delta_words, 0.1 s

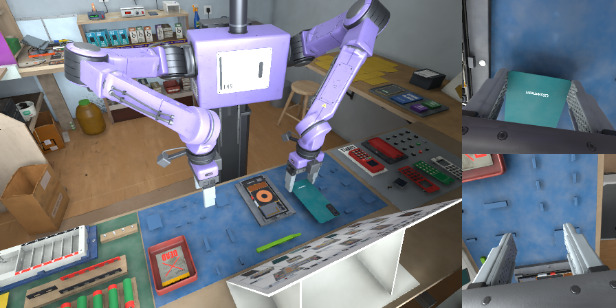R -70 503 464, 0 100 0, -41 0 91, 61. L 224 585 582, 0 100 0, 92 0 40, 76. Base. Camera 618, 0 62 78, 100 0 0

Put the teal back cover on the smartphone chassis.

R right 0 L left 32 up 19 away 5 tipaway 0 close 16 B500500500
